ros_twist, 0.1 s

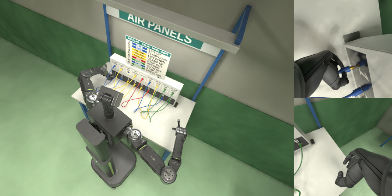R 394 -374 1051, 9 62 -78, 65 -63 -42, 14, tips 14 21 91, 14 58 91, 6 37 63, -8 34 56, -17 33 50. L 551 510 865, 65 -67 -35, 8 -40 91, 3, tips 13 -27 91, 15 -48 92, 6 -37 53, -8 -37 46, -19 -35 43. Base. Camera -244 -444 2212, 50 30 -81, 63 -77 10

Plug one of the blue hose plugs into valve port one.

right_twist: {linear: {x: 0.000, y: 0.000, z: 0.000}, angular: {x: 0.00, y: 0.00, z: 0.00}}
right_gripper: {position: 0.014}
right_thumb: {thumb_x: 0.000, thumb_y: 0.000, thumb_z: 0.000}
right_index: {index_x: 0.000, index_y: 0.000, index_z: 0.000}
right_middle: {middle_x: 0.000, middle_y: 0.000, middle_z: 0.000}
right_ring: {ring_x: 0.000, ring_y: 0.000, ring_z: 0.000}
right_little: {little_x: 0.000, little_y: 0.000, little_z: 0.000}
left_twist: {linear: {x: -0.023, y: -0.001, z: 0.000}, angular: {x: 0.00, y: 0.00, z: 0.00}}
left_gripper: {position: 0.000}
left_thumb: {thumb_x: 0.000, thumb_y: -0.009, thumb_z: -0.010}
left_index: {index_x: 0.010, index_y: 0.020, index_z: -0.010}
left_middle: {middle_x: 0.000, middle_y: 0.000, middle_z: 0.000}
left_ring: {ring_x: 0.000, ring_y: 0.000, ring_z: 0.000}
left_little: {little_x: 0.000, little_y: 0.000, little_z: 0.000}
cmd_vel: {linear: {x: 0.000, y: 0.000}, angular: {z: 0.00}}
